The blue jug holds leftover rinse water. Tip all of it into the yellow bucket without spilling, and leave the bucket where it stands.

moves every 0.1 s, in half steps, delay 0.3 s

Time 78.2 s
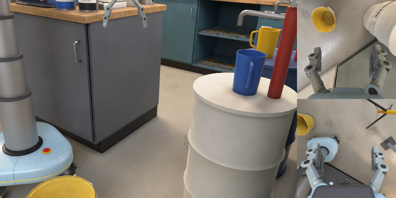C525 R264537418500600499401500484104e256505494 L485544481500600500599499517104e471493559

hold
R500502500 L500502500
R500508500e500508500 L500508500e500508500
R500516500e500518500 L500516500e503516501
R501524502e500528500 L501524502e503526501
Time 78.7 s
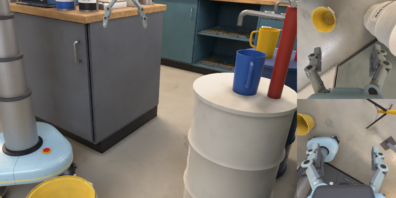C525 R264537418500600499401500484104e256505494 L485544481500600500599499517104e471494559

R500532500e500534500 L500532500e503532501
R500540500e500540500 L498540501e500538500
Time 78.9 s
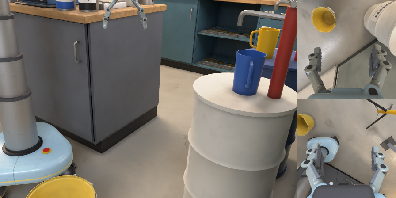C525 R264538418500600499401500484104e256506494 L485546481500600500599500517104e471494559

R500548500e501542502 L498546501e498544501
R500552500e499544503 L500550500e497544499
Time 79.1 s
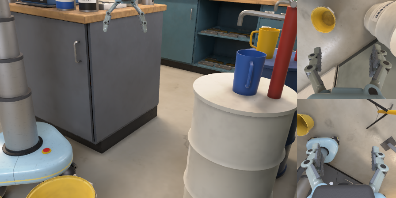C525 R264541418500600499401500484104e256509494 L485549481500600500599499517104e471497559

R499546503e498542501 L500546500e500542500
R499538503e497542499 L500540500e503538501
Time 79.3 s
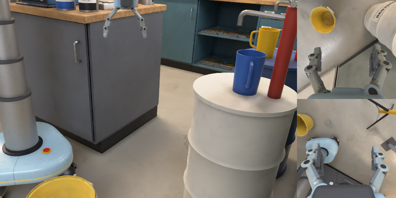C525 R264546418500600499401500484104e256513494 L484554481500600500599499517104e471501559

R498538501e497542499 L501538502e504538500
R500544500e499544498 L501542502e503540501
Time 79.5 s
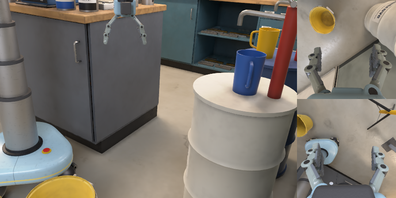C525 R264552418500600499401500484104e256518495 L485559481500600501599500517104e471506559

R500542500e499544498 L500542500e503540501
R501540502e499544498 L500540500e502540499
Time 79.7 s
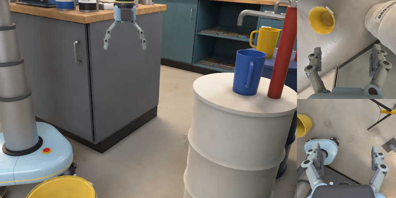C525 R264556419500600499401500484104e256522495 L485564481500600500599499517104e471510559

R500540500e499542498 L498542501e502540499
R500542500e499542498 L498542501e503538501
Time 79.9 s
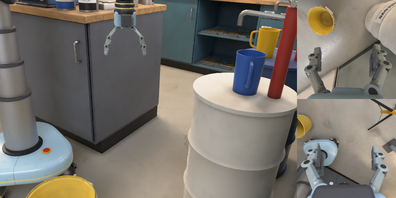C525 R264561418500600499401500484104e256527495 L485568481500600501599499517104e471515559

R500540500e497542499 L501540502e504538500
R498540501e497542499 L501540502e504538500
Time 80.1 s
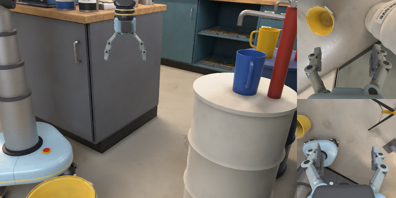C525 R264565419500600499401500484104e256532495 L485573481501600501599499517104e472519559

R498540501e497542499 L498540501e504538498
R500538500e497542499 L500538500e504538500
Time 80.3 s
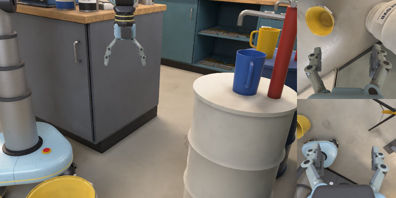C525 R264570418500600499401500484104e256537494 L484578481501600500599499517104e472523559

R500540500e499542498 L501540502e504538500
R500540500e497542499 L501540502e504536500
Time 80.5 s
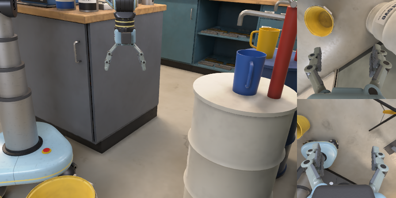C525 R264575418500600499401500484104e255541494 L485582481500600501599499517104e472527560

R498542501e497542499 L500542500500500500500e504538500
R499540503e497542497 L500540500e504536500
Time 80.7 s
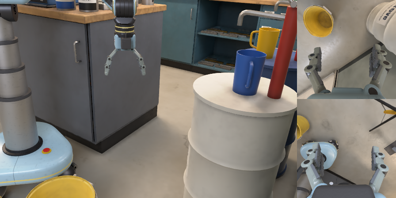C525 R264579418500600499401500484104e255546494 L485586481501600501599499517104e473531560

R501540502e497542499 L498538501e506536499
R500540500e498542496 L498538501e506534499
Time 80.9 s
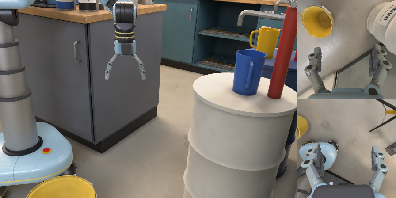C525 R264583418500600499401500484104e255550494 L485591481501600501599499517104e473535560

R500540500e498542496 L501540502e507534501
R500540500e497542497 L501542502e507534501
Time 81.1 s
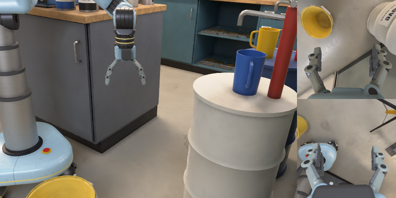C525 R264588419500600499401500484104e254555494 L485595481501600501599499517104e474539560

R500540500e497542497 L500540500e506534499
R500540500e497542497 L500540500e506534499
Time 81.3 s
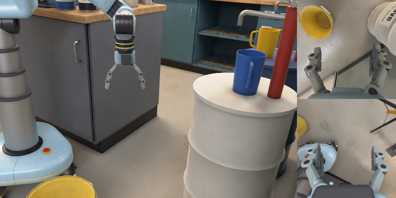C525 R264593418500600499401500484104e254560494 L484600481501600501599499517104e474543560

R498540501e497542497 L500538500e507532501
R499538503e495542498 L500538500e509530500
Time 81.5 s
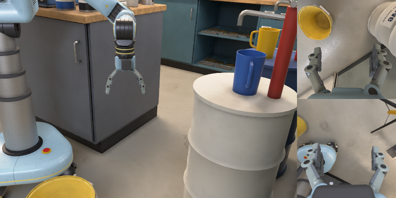C525 R264597418500600499401500484104e253564494 L485604481501600501599499517104e475547560

R501534502e494542496 L500536500e511526499
R500530500e493540494 L500530500e514522502
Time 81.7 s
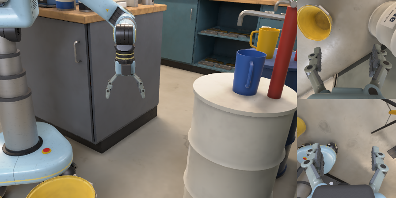C525 R264601418500600499401500484104e253569494 L485609481501600501599499517104e476550560

R500522500e495532494 L500522500e513514500
R500512500e497518497 L500512500e509508500
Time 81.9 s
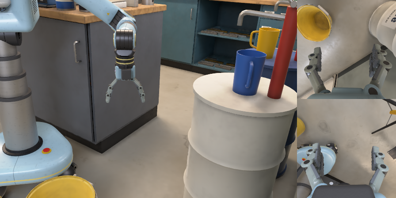C525 R264605419500600499401500484104e252573494 L485613481501600501599499517104e477554560

hold
hold
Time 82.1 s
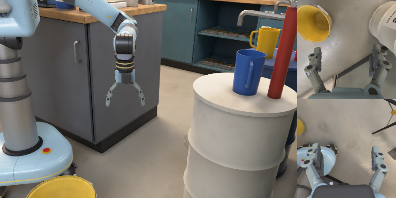C525 R264609418500600499401500484104e252578493 L485616481501600501599499517104e478556560

hold
hold
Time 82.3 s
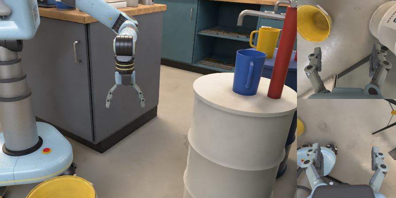C525 R264609418500600499401500484104e251580493 L485617481501600501599499517104e479557560

hold
L504498505501504497500
L511492510504508494500
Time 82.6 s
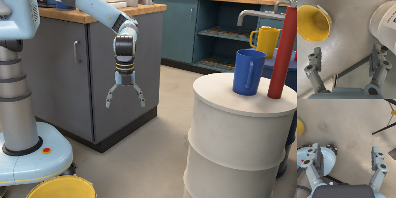C525 R264609418500600499401500484104e251580493 L485617481501600501599499517104e479557560

L524486518508514490500
L535482524513522485500
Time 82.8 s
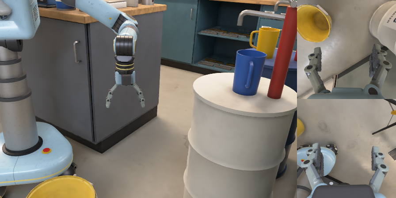C525 R264609418500600499401500484104e251580493 L485617481501600501599499517104e479557560

L547474531519528478500
L555468539521534473500
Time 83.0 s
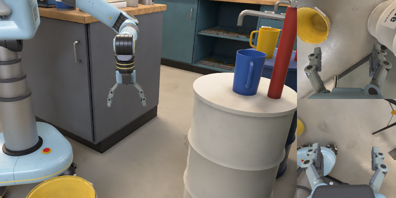C525 R264609418500600499401500484104e251580493 L486616482504600502599496513104e480556561

L560464541524536471500
L564460539526536471500
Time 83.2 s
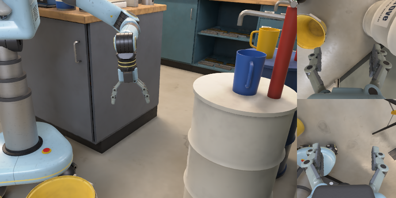C525 R264609418500600499401500484104e251580493 L491614485511599507599489503104e481554561

L564460535526536471500
L565458532529536472500
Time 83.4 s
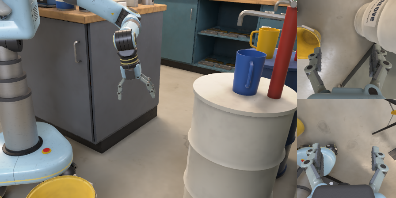C525 R264610418500600499401500484104e251580493 L497610490522597513597479489104e483551561

L566456529529536472500
L566456525529536472500
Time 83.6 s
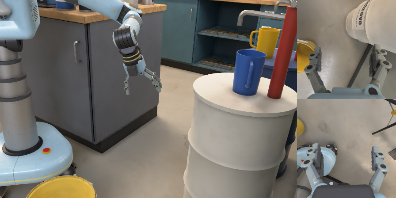C525 R264610418500600499401500484104e251580493 L504605493535592518592471473104e484547562

L564456519531534471500
L566456514531532471500
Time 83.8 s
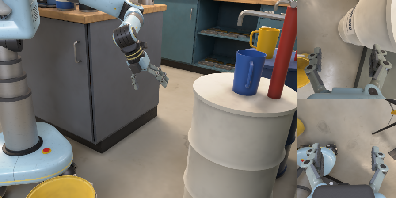C525 R264610418500600499401500484104e251580493 L511601497547586522584465458104e486543563

L569458511531532471500
L570458508530534469500
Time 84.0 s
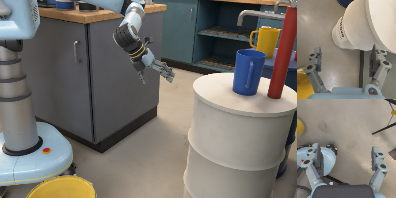C525 R264609418500600499401500484104e251580493 L518596499559577524573462443104e488538563

L570462503528534470500
L572466498528534470500
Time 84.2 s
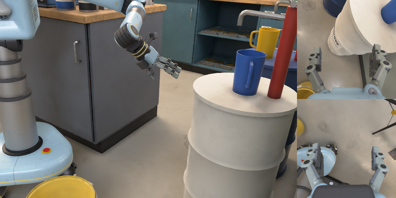C525 R264610418500600499401500484104e251580493 L525591500569568525561463430104e488536564

L577474496527532468500
L579480495526532466500
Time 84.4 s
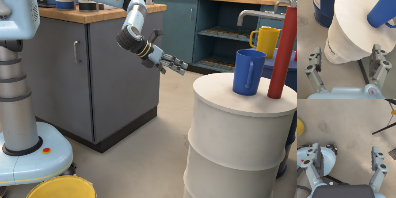C525 R264609418500600499401500484104e251580493 L533587501579557522547465419104e489531564

L581488494524534467500
L581492494522536466500
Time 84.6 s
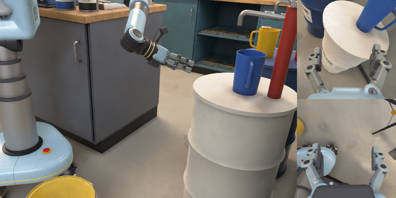C525 R264610418500600499401500484104e251580493 L541583500588545517533470411104e490526563

L579498495520534467500
L573502497521532469500
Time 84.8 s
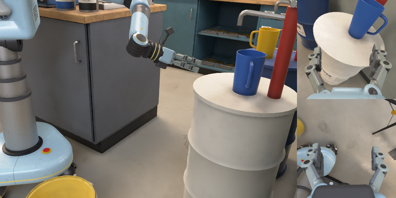C525 R264610418500600499401500484104e251580493 L550582500594532510519476405104e490527564

L561502499518530472500
L548502500514524478500
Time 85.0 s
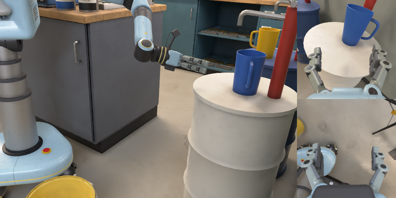C525 R264610418500600499401500484104e251580493 L559581499598519500503483401104e490528565

L531504501509518485500
L518504501505512491500
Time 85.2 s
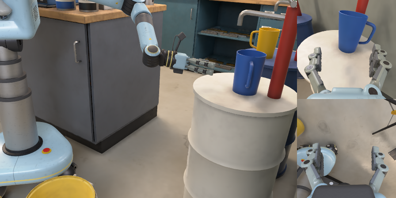C525 R264610418500600499401500484104e251580493 L567581498599509490491491401104e488534568

L507502501
hold
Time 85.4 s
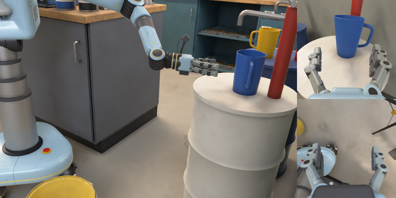C525 R264610418500600499401500484104e251580493 L571581498598502483483498402104e486537570

L501500502500500500500
hold
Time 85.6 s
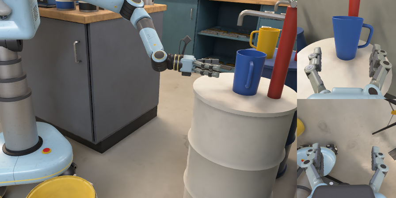C525 R264609418500600499401500484104e251580493 L573581498598500479479500402104e486539570

hold
L498500501
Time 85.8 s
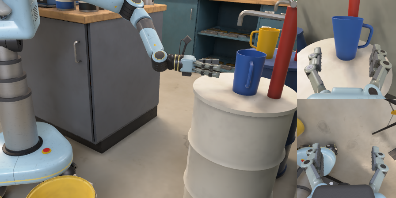C525 R264610418500600499401500484104e251580493 L573581498598500479479500402104e486539570

L502500499
L512500497
L526502495500502500500
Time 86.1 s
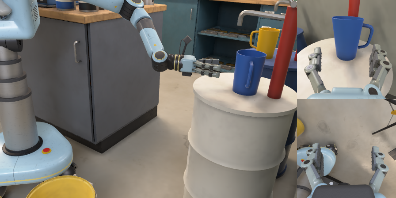C525 R264610418500600499401500484104e251580493 L573581499598500479479500402104e486539571

L542502490500504500500
L551504488500506500500
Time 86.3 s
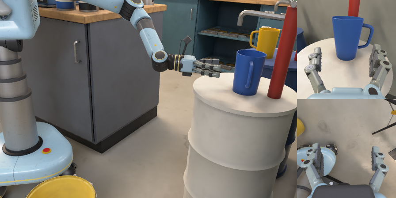C525 R264610418500600499401500484104e251580493 L574581498598500479479500402104e486539570

L559504484500508500500
L559504484
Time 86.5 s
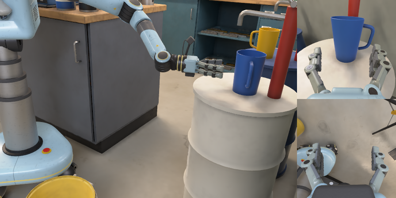C525 R264610418500600499401500484104e251580493 L577581498598500478478500402104e485542570

L553504487499504498500
L545504488499504498500
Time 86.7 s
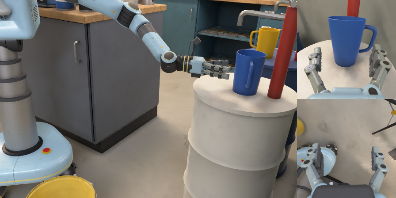C525 R264610418500600499401500484104e251580493 L583582496597500476476500403104e483547567

L537502490
L531498490
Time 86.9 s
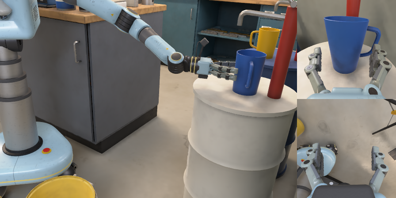C525 R264609418500600499401500484104e251580493 L590582494597500475475500403104e482552562

L525498493
L519500494
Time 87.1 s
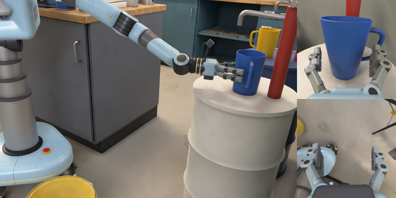C525 R264610418500600499401500484104e251580493 L595583493596499473473500404104e481555556

L514500496
L508498499
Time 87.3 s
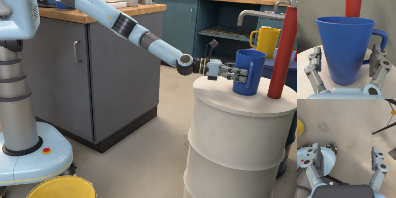C525 R264610418500600499401500484104e251580493 L598583492596499473473500404104e480556550

L503498501
L500500500
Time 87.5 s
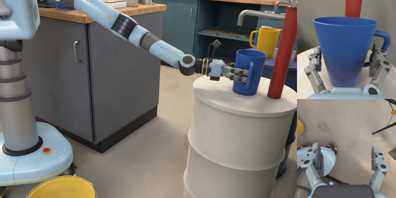C525 R264610418500600499401500484104e251580493 L600583491596500473473500404104e480556546

hold
hold
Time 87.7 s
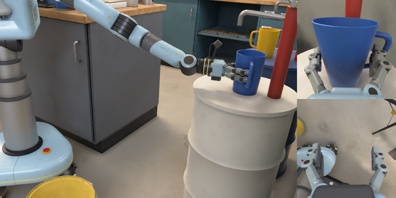C525 R264610418500600499401500484104e251580493 L600583492596499473473500404104e480556544

L500500500501500502460
L500500500501500502460
